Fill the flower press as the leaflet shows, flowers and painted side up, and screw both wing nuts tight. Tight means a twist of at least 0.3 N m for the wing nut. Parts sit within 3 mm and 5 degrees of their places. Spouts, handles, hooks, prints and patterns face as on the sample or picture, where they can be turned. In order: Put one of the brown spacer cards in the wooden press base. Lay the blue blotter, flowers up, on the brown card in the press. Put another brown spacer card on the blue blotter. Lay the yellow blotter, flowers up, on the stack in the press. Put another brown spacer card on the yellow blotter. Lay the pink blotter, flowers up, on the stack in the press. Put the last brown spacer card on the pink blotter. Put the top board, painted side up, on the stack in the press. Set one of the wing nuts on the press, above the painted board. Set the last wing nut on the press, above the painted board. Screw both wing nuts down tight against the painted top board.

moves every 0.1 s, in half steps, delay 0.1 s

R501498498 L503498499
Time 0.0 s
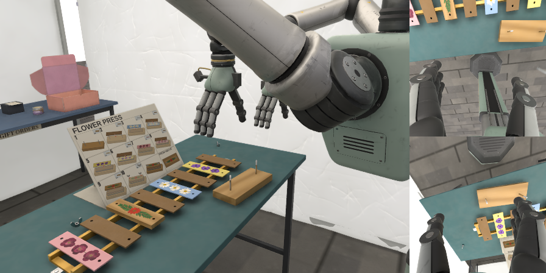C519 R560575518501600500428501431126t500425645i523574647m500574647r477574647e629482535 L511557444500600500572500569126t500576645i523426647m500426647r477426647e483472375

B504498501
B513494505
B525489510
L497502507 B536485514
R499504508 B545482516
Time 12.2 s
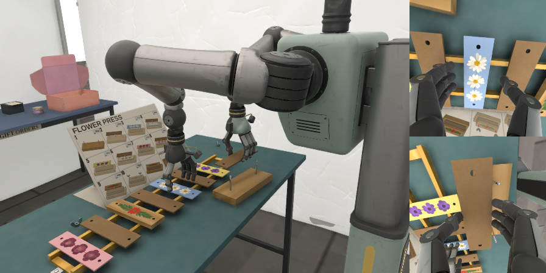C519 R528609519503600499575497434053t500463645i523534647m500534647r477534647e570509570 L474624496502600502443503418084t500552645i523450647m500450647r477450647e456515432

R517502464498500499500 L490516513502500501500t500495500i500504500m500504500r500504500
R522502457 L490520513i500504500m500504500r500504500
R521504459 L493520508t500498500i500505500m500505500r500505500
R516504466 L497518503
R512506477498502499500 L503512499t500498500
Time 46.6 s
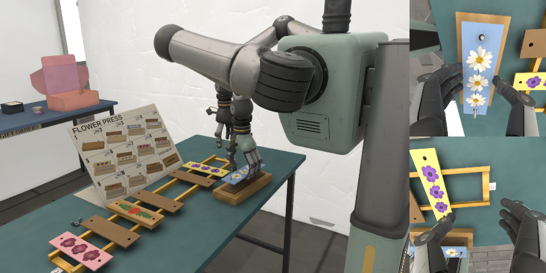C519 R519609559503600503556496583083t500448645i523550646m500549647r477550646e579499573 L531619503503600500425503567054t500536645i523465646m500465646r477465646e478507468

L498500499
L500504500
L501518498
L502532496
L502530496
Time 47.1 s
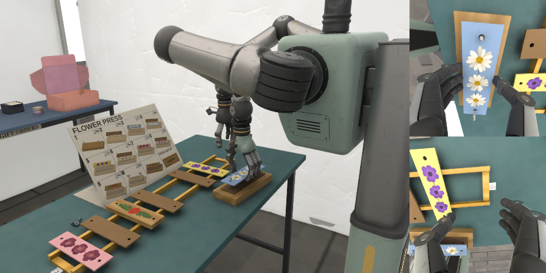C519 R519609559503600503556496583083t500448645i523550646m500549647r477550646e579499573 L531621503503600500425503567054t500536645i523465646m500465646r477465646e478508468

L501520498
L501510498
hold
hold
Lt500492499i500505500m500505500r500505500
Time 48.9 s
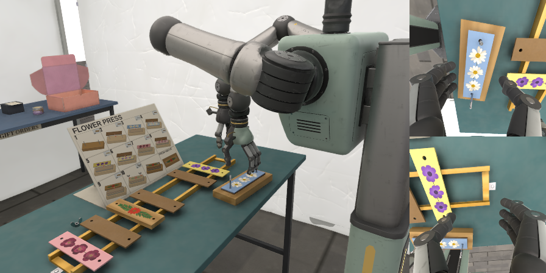C519 R519609559503600502556496583083t500448645i523550646m500549647r477550646e580499573 L527611501503600500419502559082t500551645i523451647m500451647r477451647e475501462

L421498466498440499500
L421502466500438500500
L423500467500438500500e463506431
L425498467499438502500e469502433
L423500467499438502500e470506430
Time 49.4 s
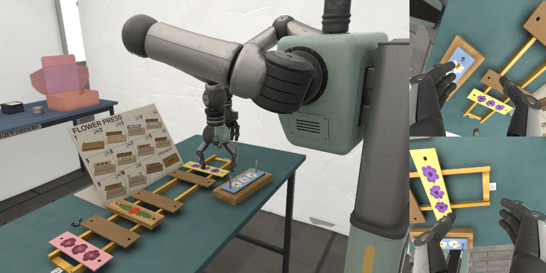C519 R518609559503600503556496583083t500448645i523550646m500549647r477550646e579499573 L506608493503600501400503507083t500551645i523450647m500450647r477450647e462501443

L423502467500440500500e476512432
L420500468500440500500
L422498468500438500500
L423502467500438500500
L423506467500440500500
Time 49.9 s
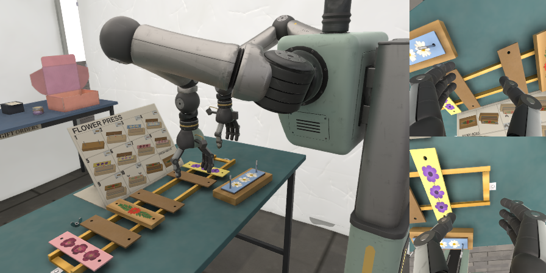C519 R519609559503600503556496583083t500448645i523550646m500549647r477550646e579499573 L485608485503600502413503451083t500551645i523450647m500450647r477450647e456503423

L425522467500450500500
L426538470499458502500e493524469
L443548475499474502500
L462548482499488502500
L479538489
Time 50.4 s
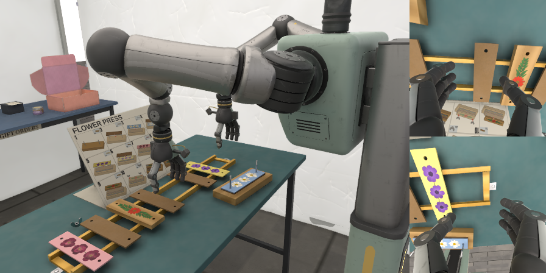C519 R518609559503600503556496583083t500448645i523550646m500549647r477550646e579499573 L465616477502600503442503419083t500551645i523450647m500450647r477450647e453510411

L487524495
L497512497502500501500
L501502498
hold
hold
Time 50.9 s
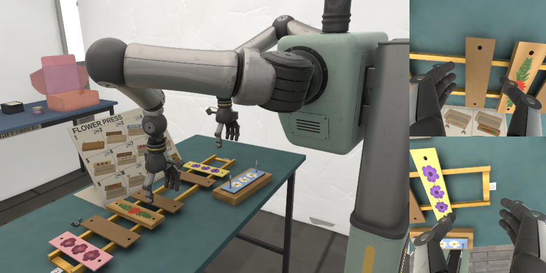C519 R518609559503600503556496583083t500448645i523550646m500549647r477550646e579499573 L461623476501600503443504418083t500551645i523450647m500450647r477450647e453513410

hold
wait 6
L504498502
hold
hold
hold
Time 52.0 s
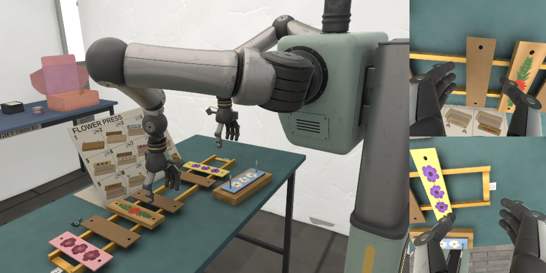C519 R518609559503600503556496583083t500448645i523550646m500549647r477550646e579499573 L461622476501600503443503418083t500551645i523450647m500450647r477450647e453513410

L496506505t500496500i500503500m500503500r500503500
L489512511t500494500i500505500m500505500r500505500
L487518512t500495500
L487524512i500505500m500505500r500505500
L493526508i500504500m500504500r500504500
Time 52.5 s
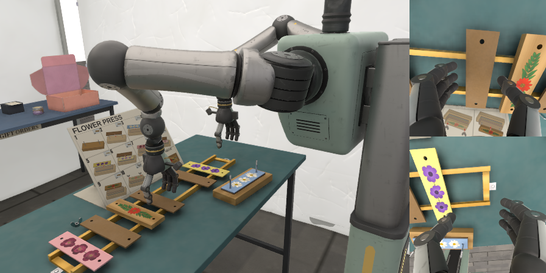C519 R518609559503600503556496583083t500448645i523550646m500549647r477550646e579499573 L459626479501600503443503418075t500547645i523455647m500455647r477455647e452515412

L497522503t500498500
L501514498t500497500i500502500m500502500r500502500
L503506499t500501500i500501500m500501500r500501500
Lt500497500i500503500m500503500r500503500
Lt500499500i500501500m500501500r500501500
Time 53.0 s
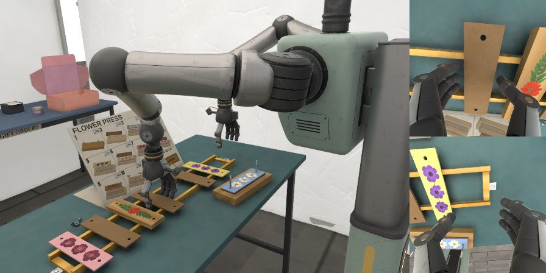C519 R518609559503600503556496583083t500448645i523550646m500549647r477550646e579499573 L458630479501600503443503418070t500545645i523458647m500458647r477458647e452518414

Lt500497500i500501500m500501500r500501500
Lt500499500i500499500m500499500r500499500
Lt500498500i500502500m500502500r500502500
L503500499t500496500i500505500m500505500r500505500
Lt500492500
Lt500495500i500505500m500505500r500505500
Lt500495500i500505500m500505500r500505500
L501496498t500495500i500505500m500505500r500505500
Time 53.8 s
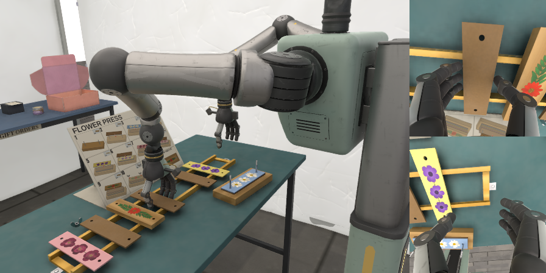C519 R518609559503600503556496583083t500448645i523550646m500549647r477550646e579499573 L458631479501600503443504418057t500539645i523464647m500464647r477464647e452518415

L501492498t500497500i500501500m500501500r500501500
L502478501t500493499i500502500m500502500r500502500
L504460502t500488498i500504499m500504499r500504499e503472499
L504430502500502500500
L510410502498508499500t500488498i500506499m500506499r500506499
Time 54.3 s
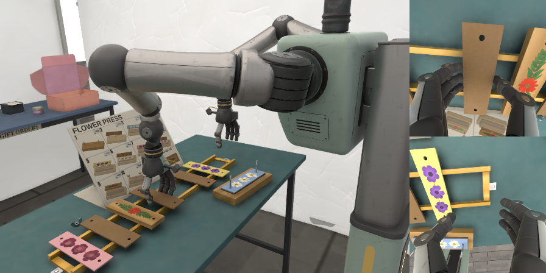C519 R518609559503600503556496583083t500448645i523550646m500549647r477550646e579499573 L458626480501600504443504418054t500537645i523465647m500465647r477465647e452515414

L532416513498526499500i500507499m500507499r500507499
L553436524500544500500
L565464531500556500500
L569488532498560499500e510482556
L573498532498564499500e512482561
